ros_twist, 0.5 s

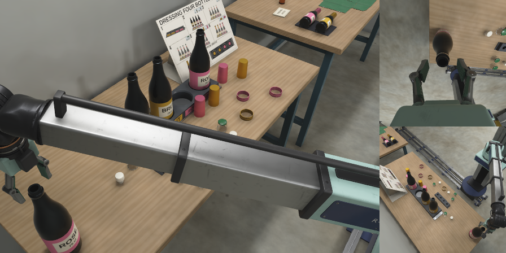R 809 461 303, 0 0 -100, 15 -99 0, 64. Camera 263 581 911, 44 -56 -70, -78 -62 0

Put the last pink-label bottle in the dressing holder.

twist: {linear: {x: 0.001, y: 0.001, z: -0.058}, angular: {x: 0.00, y: 0.00, z: 0.00}}
gripper: {position: 0.064}
